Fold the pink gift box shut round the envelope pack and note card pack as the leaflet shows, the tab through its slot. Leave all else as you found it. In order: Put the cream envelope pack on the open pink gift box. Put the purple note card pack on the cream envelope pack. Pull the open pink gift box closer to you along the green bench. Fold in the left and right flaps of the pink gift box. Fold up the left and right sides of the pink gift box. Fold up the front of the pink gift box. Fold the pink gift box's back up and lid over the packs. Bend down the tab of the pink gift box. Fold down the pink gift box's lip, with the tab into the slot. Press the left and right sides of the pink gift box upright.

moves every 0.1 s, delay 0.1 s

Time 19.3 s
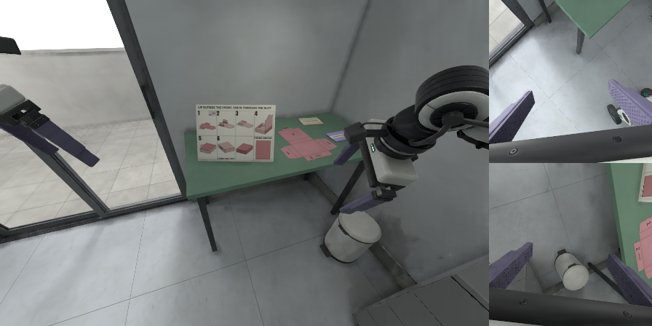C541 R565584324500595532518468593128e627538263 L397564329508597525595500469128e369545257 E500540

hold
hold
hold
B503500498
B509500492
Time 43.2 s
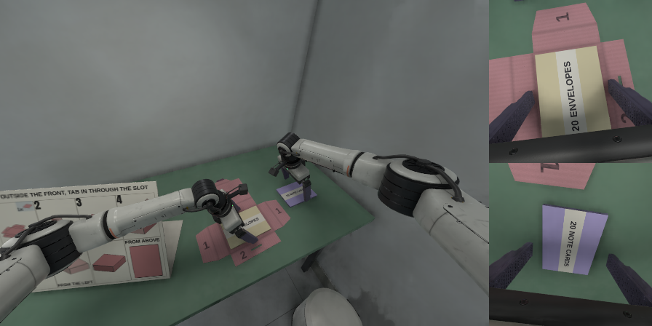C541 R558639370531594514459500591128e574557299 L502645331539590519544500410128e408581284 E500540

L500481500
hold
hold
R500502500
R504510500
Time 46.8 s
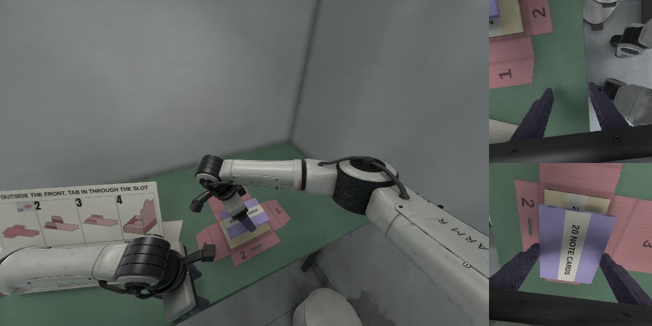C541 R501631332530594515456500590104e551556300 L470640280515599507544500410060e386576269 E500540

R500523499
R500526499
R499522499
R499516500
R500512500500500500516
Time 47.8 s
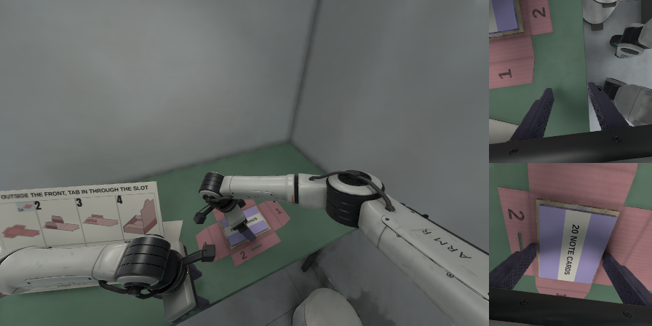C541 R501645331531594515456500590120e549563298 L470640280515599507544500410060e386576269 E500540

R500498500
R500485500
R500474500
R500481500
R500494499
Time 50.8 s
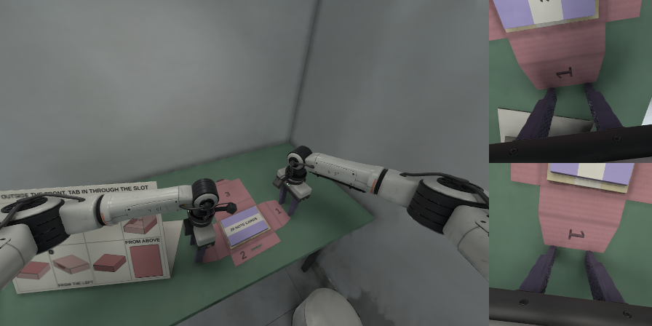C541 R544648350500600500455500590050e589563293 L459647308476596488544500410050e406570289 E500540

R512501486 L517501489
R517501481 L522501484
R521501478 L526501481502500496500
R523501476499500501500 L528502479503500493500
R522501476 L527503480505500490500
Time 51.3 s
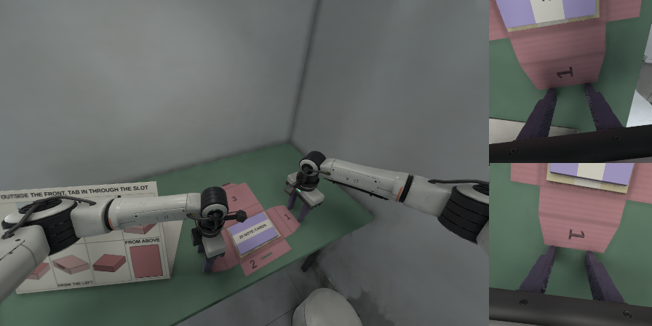C541 R551648343501600500456500590050e599562288 L467647302478597489544500410049e410573290 E500540

R520501478 L525503481506501488500
R514501484 L519503486506500487500
R508501490499500500500 L514503491506500487500
R503502496 L508503497504500492500
R499502500 L503503502
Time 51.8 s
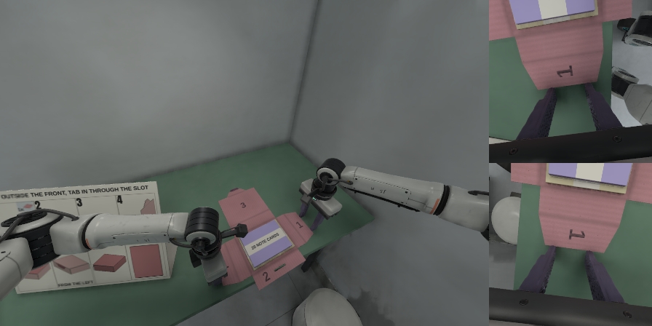C541 R561648334501600501456500590050e610561280 L477648293498600500544500410050e404576285 E500540

R498503501
L502503503
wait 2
R498500501 L502501503
R498499501 L502499503
R498497500 L502497503
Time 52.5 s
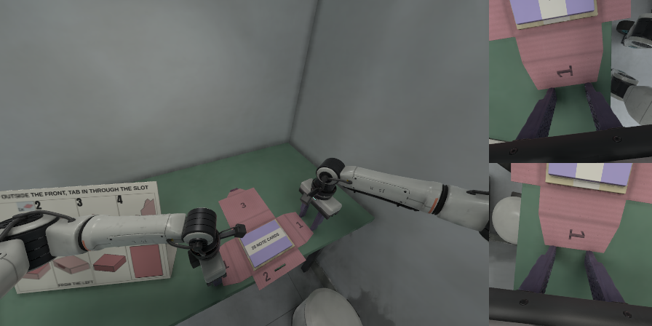C541 R561648335501600500456500590050e609561281 L477648293499600500544500410050e403576285 E500540

R498495500 L501496502
R499497502 L499497501
R500500504 L496500501
R501503503 L496503500
R500504501 L499504500
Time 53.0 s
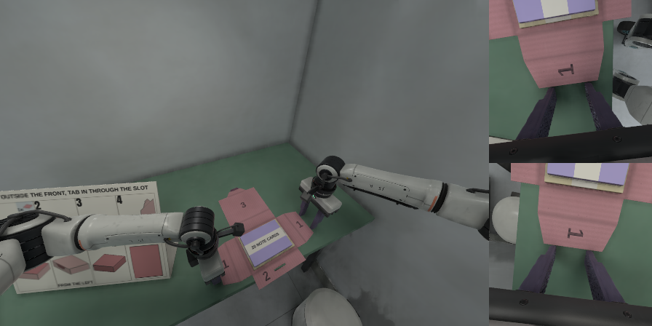C541 R561647335500600500456500590050e609561281 L476647294500600500544500410050e402575284 E500540

R498502499 L502502501
R497500498 L504500502
R497497498 L504498502
R498494499 L503494501
R497491498 L504490502
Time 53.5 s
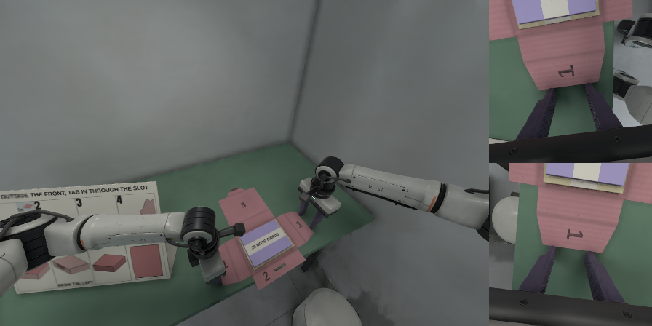C541 R561648335501600500456500590050e608561281 L476648294499600500544500410050e403576284 E500540

R496489497 L505488502
R495489496 L506488502
R497489497 L504489500
R496488497 L504488501
R496487497 L505487502
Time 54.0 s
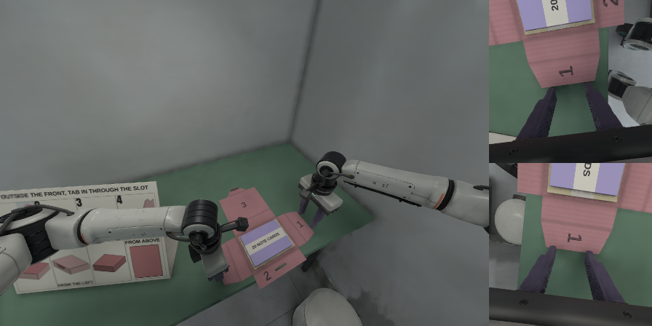C541 R559642334500600500456500590050e610559281 L479642294500600500544500410050e404574286 E500540

R493485496 L507486503
R490485495 L510486505
R488491494 L512490506
R487498494 L513497507
R486505493 L514505507
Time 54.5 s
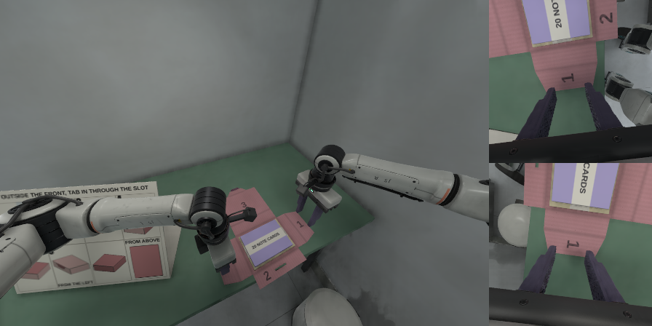C541 R554635331500600500456500590050e609556282 L484635297500600500544500410050e408571290 E500540

R485509492 L515509507500500499500
R486509493499500503500 L514509507501500497500
R487508494497500506500 L513508507503500495500
R488509494497500507500 L512509506504500494500
R488511493497500506500 L512511506503500493500
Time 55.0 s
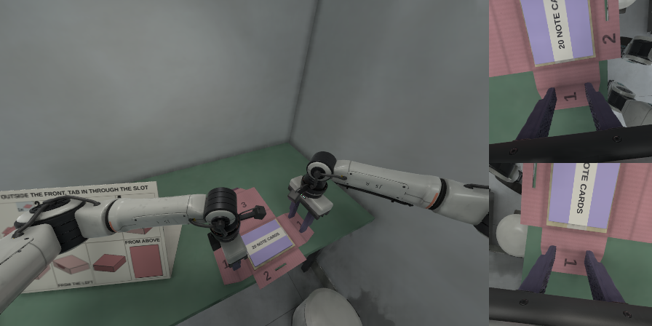C541 R546639328495600497456500590050e607559283 L491639300505600502544500410050e414574291 E500540

R487510493497500506500 L513510506503500493500
R488507495497500506500 L512507506503500494500
R499499500499500501500 L501499501501500499500
R511492505502500496500 L489492495498500504500
R517489508504500493500 L483489492497500507500
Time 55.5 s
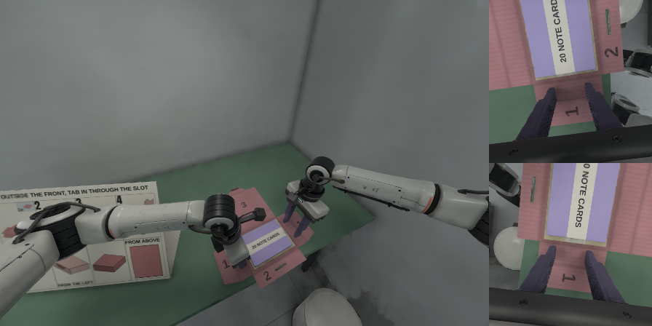C541 R543642326489599494456500590050e607562282 L495642302511599505544500410050e413576289 E500540

R518492509504500493500 L482491491496500508500
R518497510503500494500 L482497490497500506500
R518504509502500495500 L482504491498500505500
R518509508 L482510491
R515512507 L485512492499500501500
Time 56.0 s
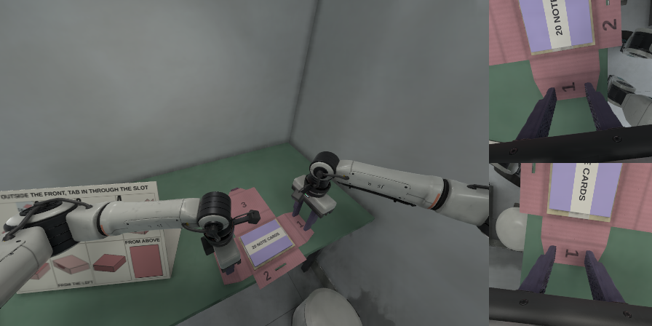C541 R552640330499600499456500590050e608559282 L486640298501600501544500410050e411574290 E500540

R509508505 L491508495
R503503502
L500500500
hold
R501500501 L499500500
R509501507 L491502499
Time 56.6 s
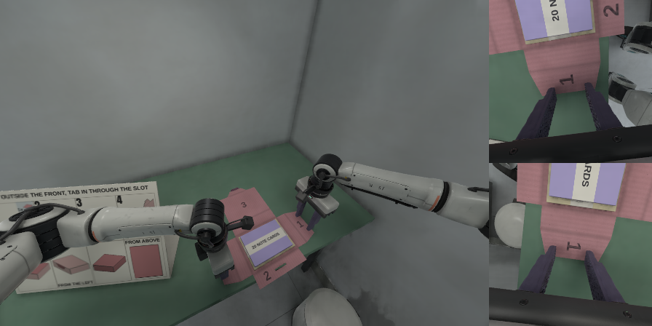C541 R556643332500600499456500590050e609560281 L482643296500600500544500410050e407575287 E500540

R517503513 L484503497
R516507511 L485507495
R511510506 L489510496
R505510503 L495510498
R501509501 L500509499
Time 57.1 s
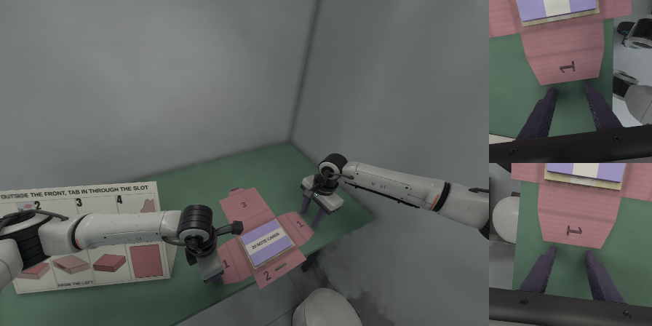C541 R563647337499600499456500590050e609561281 L475647294500600500544500410050e401575284 E500540

R497506498 L503505501
R495502497 L505501503
R494501497 L506501503
R495501498 L504501502
R497500498500500500500
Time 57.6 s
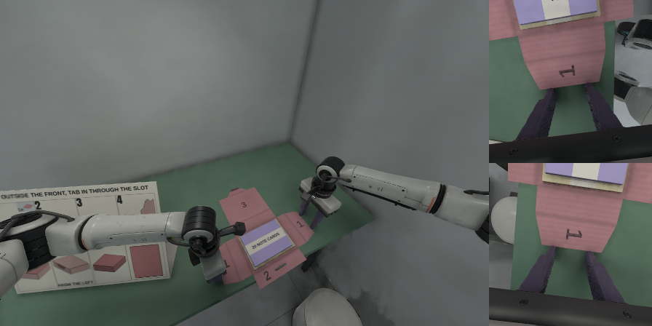C541 R561648336500600500456500590050e608562281 L477648295500600500544500410050e403576284 E500540

L503500502
R496499499 L503499502
R496497499 L503497502
R496494499 L503494502
R496493498 L503493502
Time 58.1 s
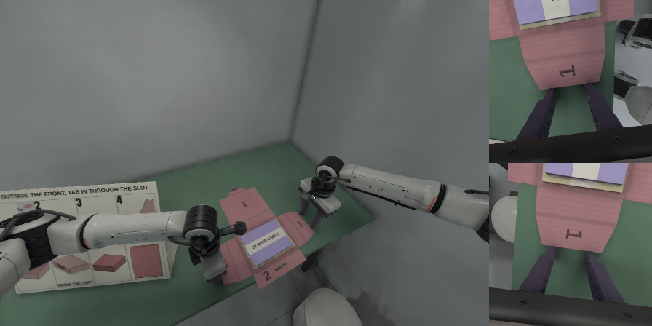C541 R561647336501600500456500590050e608561281 L477648295499600499544500410050e403576285 E500540

L503495502
hold
hold
hold
R496496498 L504496502
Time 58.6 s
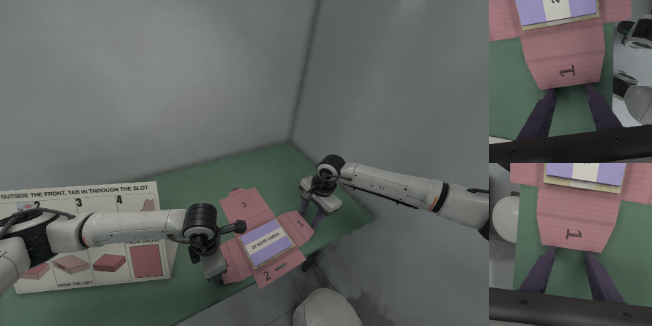C541 R561646336501600500456500590050e609561281 L477646295499600499544500410050e403575285 E500540

R496492498 L504492502
R495490497 L506489502
R494489495 L507488501
R493488494 L509487501
R492488494 L510487502
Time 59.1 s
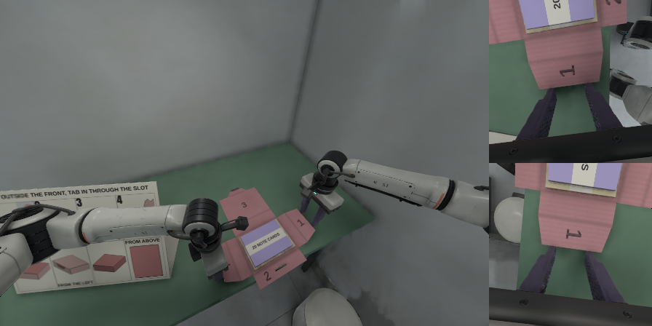C541 R560641335501600501456500590050e610559281 L478642295499600499544500410050e404574286 E500540

R490487493 L511485504
R489486493 L513485505
R488490493 L514490506
R486497493 L515497507
R485504492 L515504508
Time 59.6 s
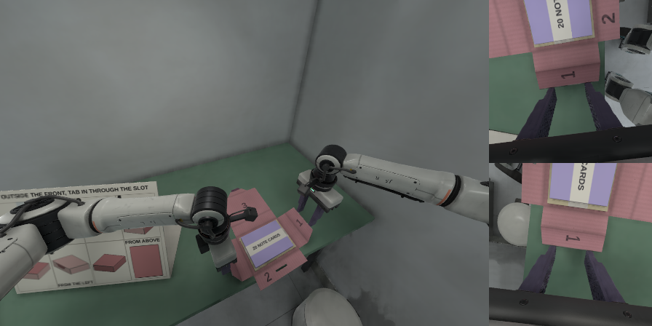C541 R556635332500600500456500590050e610557281 L483636297499600500544500410050e409572290 E500540

R485509492 L515508508
R486509493498500503500 L514509507502500497500
R487508494497500505500 L513508506503500494500
R487509494497500506500 L512509506503500493500
R487511493497500507500 L512511507503500494500
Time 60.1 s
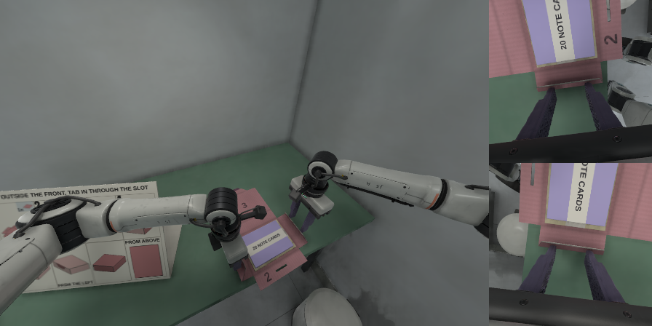C541 R547639328495600497456500590050e607560282 L492639301505600502544500410050e414574291 E500540

R487510494497500507500 L513511507503500494500
R488507494498500505500 L513507506503500494500
R498500499500499501500 L502499501501500498500
R510492505502499497500 L489492495499500503500
R517489509503500493500 L483489492497500507500
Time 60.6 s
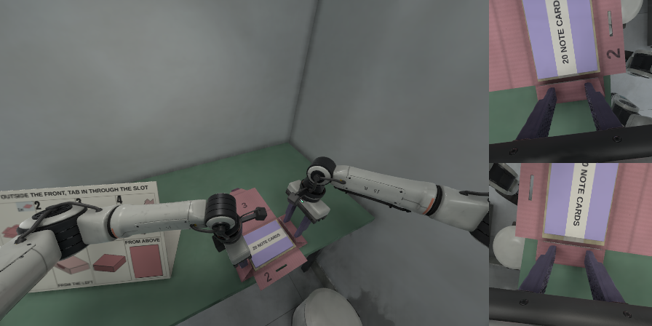C541 R544642326489599495456500590050e607563282 L496642303512599505544500410050e413576289 E500540

R519492509503500492500 L482491491496500508500
R519498509503500493500 L482498490496500507500
R519504510503500495500 L481504490497500505500
R517509509 L482509491
R515512507 L485512493
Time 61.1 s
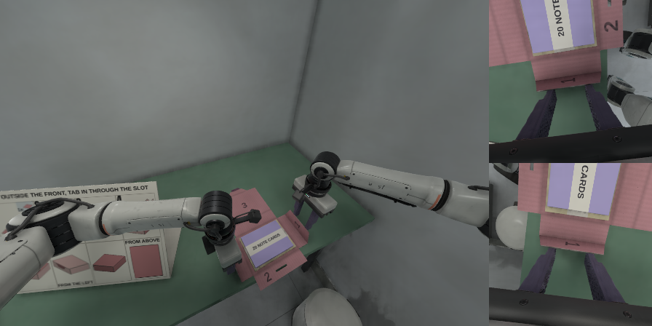C541 R553641331500600500456500590050e608559282 L486640298500600500544500410050e411574290 E500540

R509508504 L491508496
L497503498
hold
R500500500
R500502500 L500501500
R499509500 L501509502
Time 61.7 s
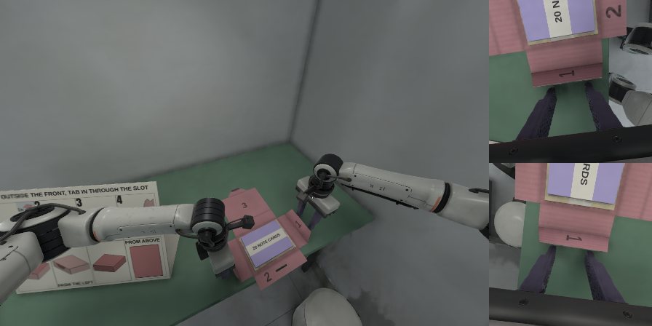C541 R557643332500600500456500590050e609560281 L482643296500600500544500410050e407575287 E500540

R498515500500501500500 L502516503
R496513499 L504512503
R493506497 L507505503
R490501495 L510502505
R488500494 L511501506
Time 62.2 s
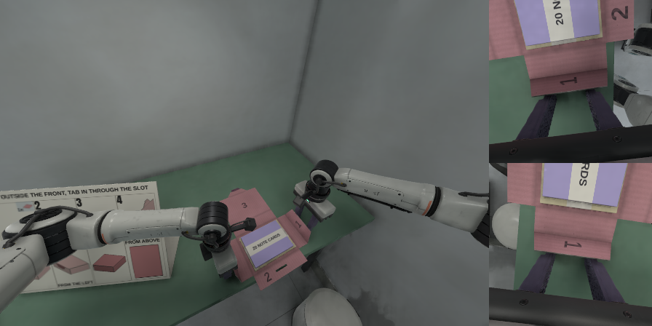C541 R555648332500600500457500590050e607563281 L484648297500600500544500410050e410577287 E500540

R490501495 L511501506
R494501497 L508501504
R497499498 L505500502
L503499501
R497497499 L503497501
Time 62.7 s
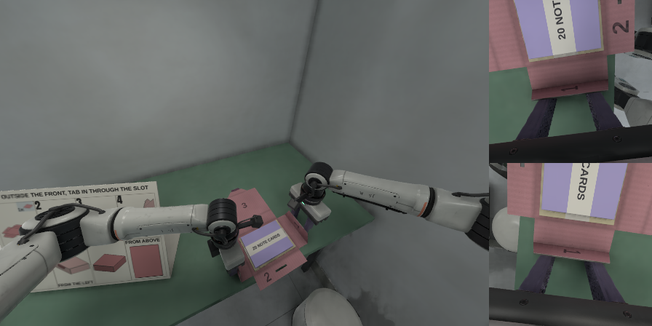C541 R551648330501600500457500590050e606563282 L488648299499600500544500410050e414577289 E500540

R497494499 L503494502
R496493498 L504492502
R495493498 L505492502
R493493497 L507492503
R491492496499500502500 L509491505501500498500
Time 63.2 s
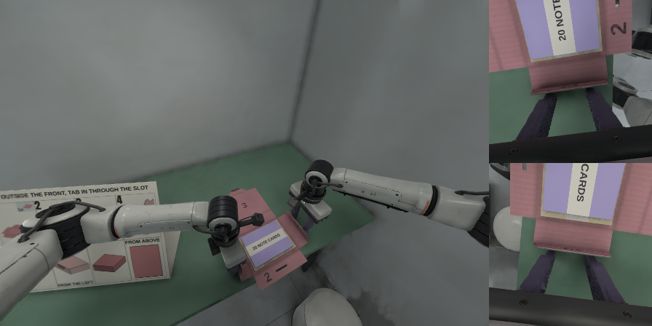C541 R551646330501600501457500590050e606562282 L488646299499600499544500410050e414576290 E500540

R486493494497499507500 L514492507504500493500
R482497492494499511500 L518494509506500488500
R481505490493500512500 L521497510507500485500
R485513492494500511500 L519500510507500486500
R491512495496500508500 L518499509506500488500
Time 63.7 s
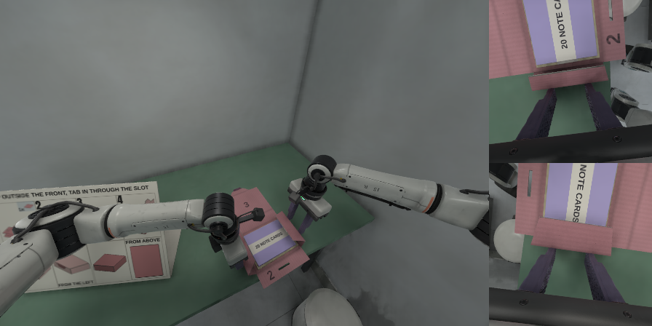C541 R545643327490599495456500590050e607563282 L494642302512599505544500410050e412576289 E500540

R494509497498500505500 L518500508504500491500
R496508498499500503500 L514501508502500495500
L509502506
R497505497 L498503500500500501500
R496501497 L488505494499500503500
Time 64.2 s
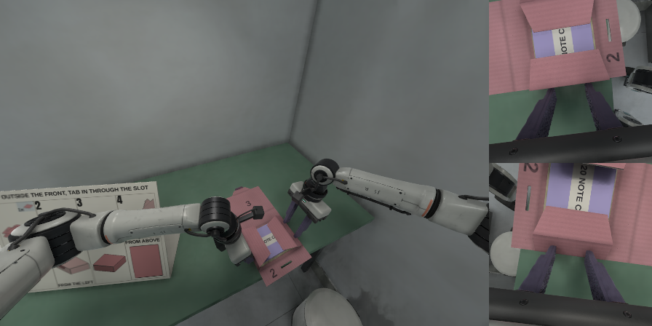C541 R543645327482598491456500590050e607565281 L502642306524596512544500410050e411579287 E500540

R493496496499500502500 L486509493498500504500
R490491495498500504500 L490512495498501504500
R487491493498500504500 L495510498
R485496493499500504500 L498504499
R488499495
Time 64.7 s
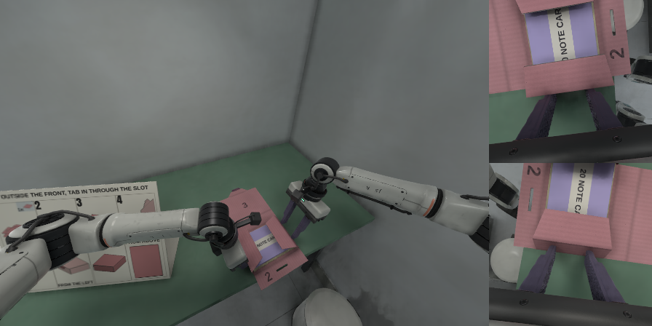C541 R540643324478597489456500590050e608565280 L497646304519598509543500410050e410579286 E500540

R496500498
R511498505500500499500 L498496499500500498500
R524496512501500497500 L495490497501500497500
R530493515 L487483493
R528493514 L482480491501500499500e479486496
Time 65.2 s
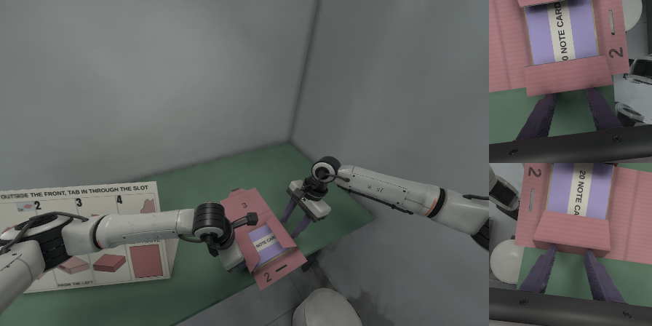C541 R541641325477597489456500590050e609564280 L495645303521597510543500410050e407579285 E500540

R517495509 L487487494e486490497
hold
hold
hold
R499511498501500498500 L498506499
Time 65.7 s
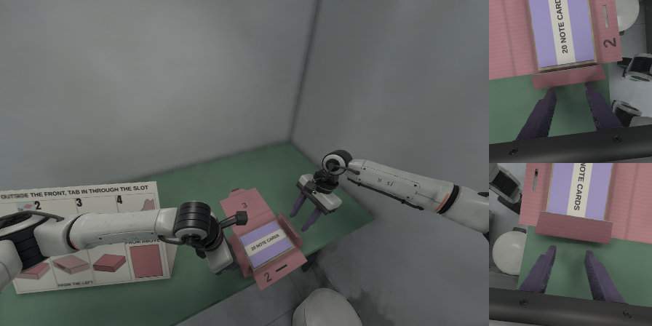C541 R549639329478597489456500590050e611562279 L490639300522597511543500410050e401575284 E500540

R496520497502500496500 L498511499
R488518493 L505509503
R483511491e494503504 L514504507
R487506493 L519500509
R494503497 L519498509
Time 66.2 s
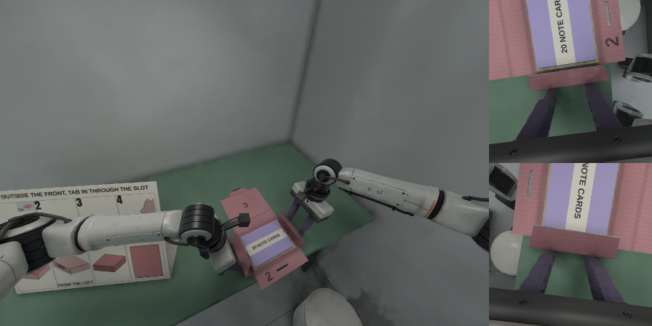C541 R544646326481598491456500590050e608565280 L493643301522597510543500410050e403577284 E500540

R497502499 L518498509501500498500
L517498508502500497500
L513499506
R499499499
R501495501499500502500 L492499497499500501500
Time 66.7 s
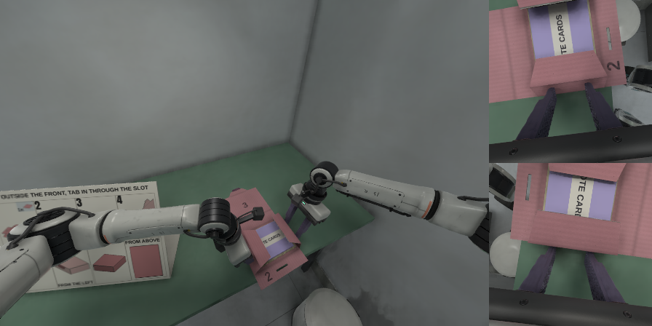C541 R543647326482598491456500590050e608565280 L501642306524596512543500410050e411578287 E500540

R505489503498500504500 L479496490499500502500
R513483506 L472494486499500502500
R518481508 L474494487
R513487507 L485496492
L495499497
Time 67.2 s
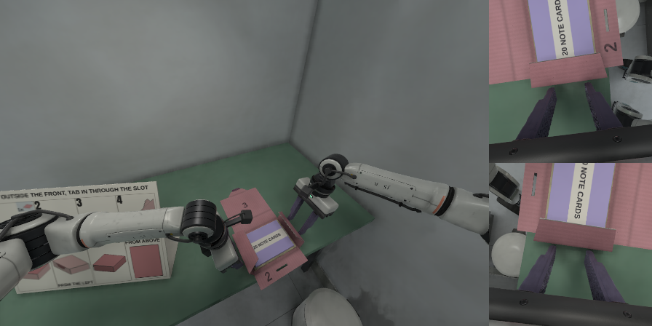C541 R546642327478597489456500590050e611562279 L493640302522597511543500410050e402576284 E500540

R501500500
hold
R500500500
R499500501 L499500501 B500500498
R497500503500499500500 L498500502500499500500 B499500495
R497500504 L497500502 B498500492
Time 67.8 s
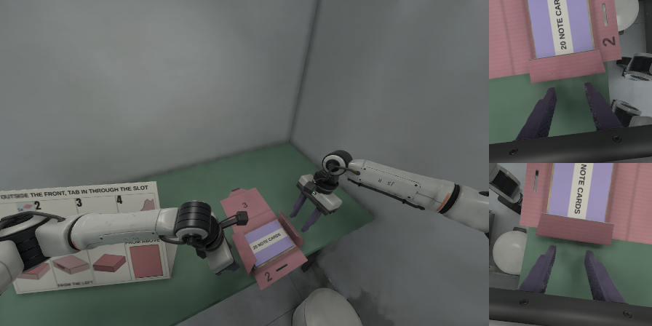C541 R549639329478597489456500590050e611562279 L490640300522597510543500410050e401575283 E500540

R496500505500499500500 L497500502500499500500 B497500489
R494500506500499500500 L496500503500499500500 B496500486
R491500507500498500500 L494500504500498500500 B496500483
R490500509500497500500 L492499504500497500500 B495500481
R487500510500497500500 L491500504500497500500 B495500479
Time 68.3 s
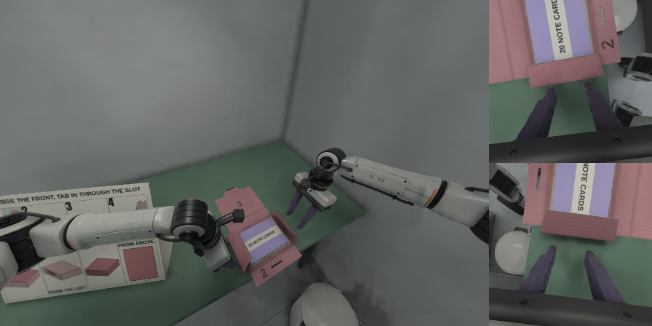C541 R546639332478597488454500589050e607562282 L488640302522597511546500411050e399575283 E500540

R485500510500497500500 L489500503500497500500 B495500479
R484500511501496500500 L488500503500496500500 B495500478
R483500511501496500500 L487500503500496500500 B494500478
R483500511500496500500 L487501503500496500500 B494500479
R482500510500496500500 L487501502500496500500 B495500480
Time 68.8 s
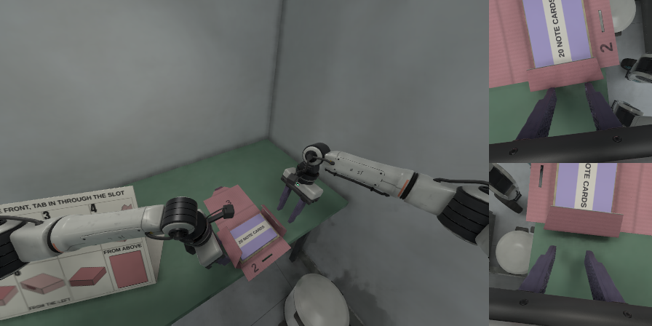C541 R538639337479597487448500586050e598563288 L482639304521597513552500414050e394574280 E500540

R482500509500496500500 L488501502500496500500 B496500481
R483500508500496500500 L489500501500496500500 B496500483
R484500507501497500500 L489500501500497500500 B497500486
R485500506501497500500 L489500500500497500500 B497500489
R487500505500497500500 L491500500500497500500 B498500492
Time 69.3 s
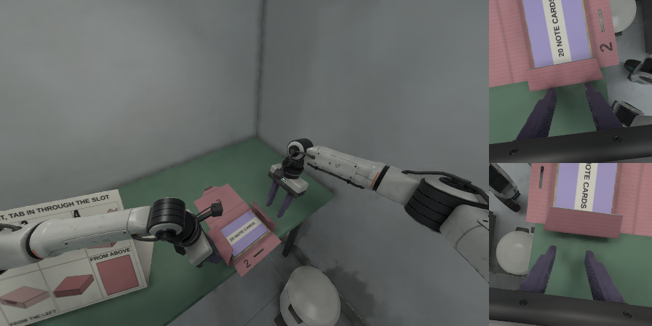C541 R528639342480597486442500582050e587563293 L475639305520597514558500418050e389572276 E500540

R490500503500498500500 L493500499500498500500
R492500502 L495500499500498500500
R494501502500499500500 L495501499
R496500501
R498500500500499500500 L499500499
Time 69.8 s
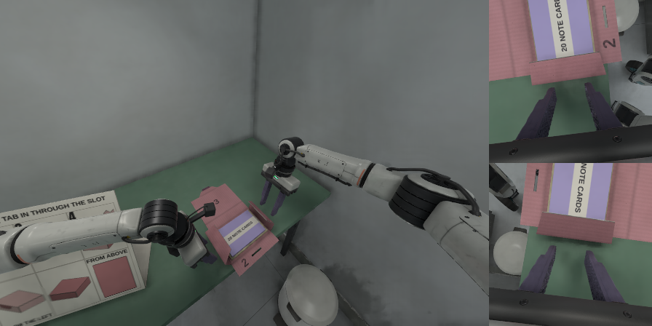C541 R523639344481597485439500580050e581563295 L472639304519597515561500421050e386572273 E500540

hold
R500500500
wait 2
R517499493500507500490 L504481503502500497500
R534499485501515501500 L509463507504500494500
R537499478501521503500 L515461511506499493500
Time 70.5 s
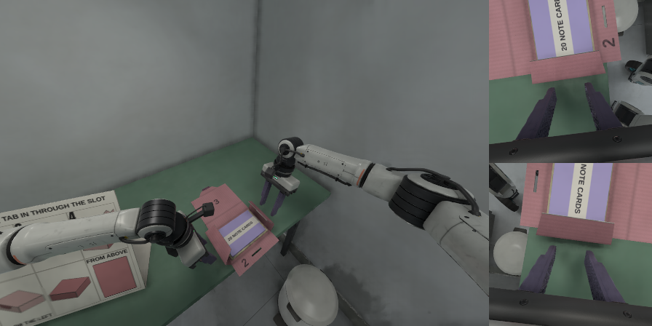C541 R525639343481597485442501581050e585563294 L472637304521596516561500421050e386571273 E500540

R530500472500525504500 L521471516506499492500
R524501470500526505500 L528485523507500491500
R520501471500527505500 L534498527508500490500
R512502472500527505500 L534508526508500490500
R503504472500527505500 L528516522507500491500
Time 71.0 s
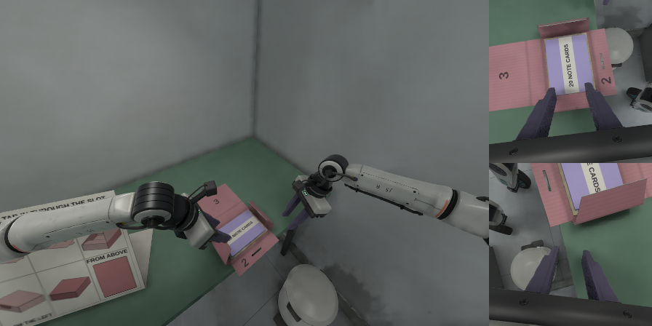C541 R540639330471596498479496598040e613563276 L483624313534590526562500421050e389571276 E500540

R491506473499527505500 L519528516506500493500
R481507474499526504500 L513535510504500495500
R475507474500526504500 L507533506e505513495
R473507474500527505500 L503526503501500499500
R472508475500528505500 L501519501
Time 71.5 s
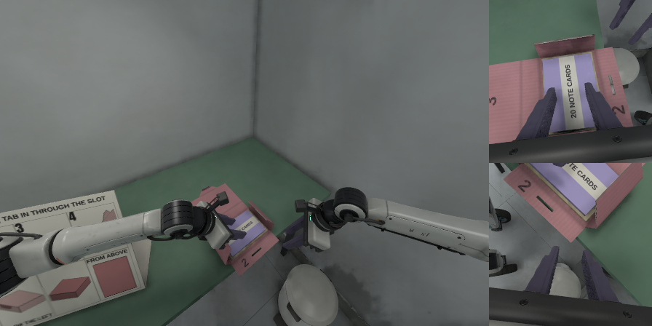C541 R536642315466593515529495595040e621566264 L495637322545582534562499421050e394580275 E500540

R472508475501527505500 L501514500
R472507475501527505500 L500508500
R474509478500526504500
R482519491500517503500
R491527503e488515499 L499508499
